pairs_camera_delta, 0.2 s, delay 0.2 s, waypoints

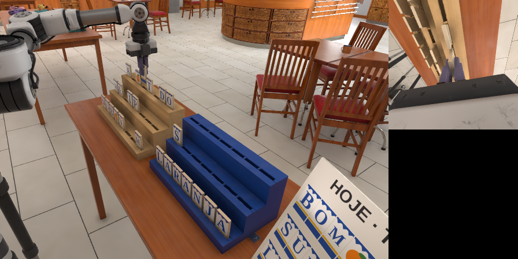R -204 -234 1071, -2 85 53, 82 -28 49, 7. Base. Camera 592, 2 -85 -52

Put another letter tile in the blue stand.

position x=+14 y=-65 z=-68 rotation rx=-0.1 ry=-0.4 rz=+0.1 grip=-7 | base forward=-1 left=+0 turn_left=+0.0
